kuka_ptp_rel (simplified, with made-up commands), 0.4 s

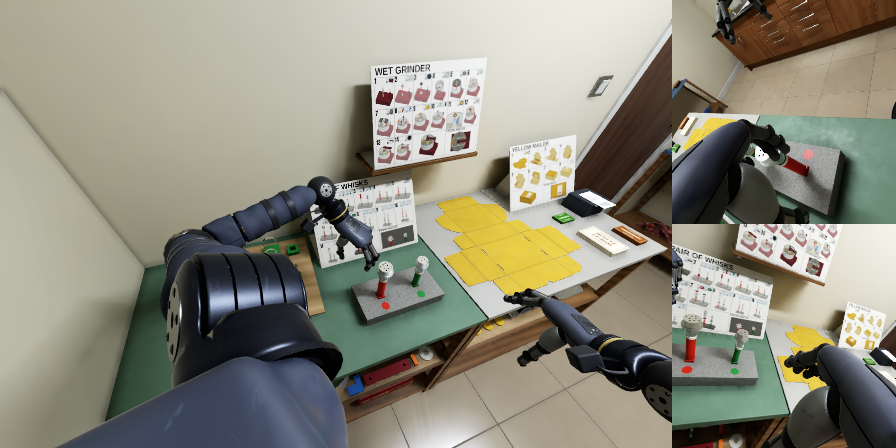R joints 61 21 -74 94 -117 44 -158, 523 111 279, -8 36 -93, 62 75 23, 96, tips 15 -12 123, 21 106 124, 4 106 125, -13 107 122, -28 104 102. L joints -28 57 32 103 94 -76 -63, 361 456 217, 1 -1 -100, -57 82 -1, 63, tips 15 -8 124, 24 -86 126, 6 -86 125, -10 -40 66, -21 -39 59. Torso joints 832. Base. Head 61 42. Camera 91 74 770, 36 65 -67, 88 -48 0

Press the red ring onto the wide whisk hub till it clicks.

R: PTP_REL {A1 0.02, A2 -0.09, A3 -0.02, A4 -0.23, A5 0.15, A6 -0.05, A7 -0.18}
L: PTP_REL {A1 -14.05, A2 -15.53, A3 14.55, A4 5.36, A5 -5.46, A6 1.71, A7 0.47}
